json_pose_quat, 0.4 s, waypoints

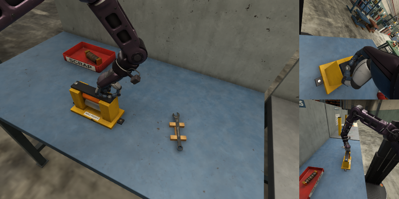R 9 -504 122, 0 -1 -100, 75 66 -1, 8, tips 15 25 90, 15 53 92, 6 37 55, -8 35 49, -18 33 44. Base. Camera -327 -205 573, 34 -60 -72, -84 -54 5
{"arm": {"position": [0.009, -0.504, 0.122], "rotation": [0.002, 0.410, 0.912, -0.005], "gripper": 0.008, "thumb": [0.015, 0.025, 0.090], "index": [0.015, 0.053, 0.092], "middle": [0.006, 0.037, 0.055], "ring": [-0.008, 0.035, 0.049], "little": [-0.018, 0.033, 0.044]}, "base": [0.000, 0.000, 0.000]}

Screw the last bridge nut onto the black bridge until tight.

{"arm": {"position": [0.009, -0.501, 0.121], "rotation": [0.000, 0.000, 1.000, -0.003], "gripper": 0.007, "thumb": [0.015, 0.026, 0.090], "index": [0.014, 0.054, 0.092], "middle": [0.005, 0.036, 0.062], "ring": [-0.008, 0.033, 0.053], "little": [-0.018, 0.033, 0.047]}}
